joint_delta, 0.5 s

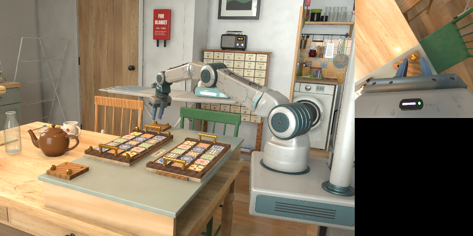R joints 38 67 -4 38 4 58 -3, 666 -490 164, 23 -18 -96, -61 -79 0, 32. Torso joints 516. Base. Camera 201 1093 556, 21 -95 -23, -97 -23 4

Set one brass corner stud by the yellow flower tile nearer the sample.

R498512497480499501510500 B500500500
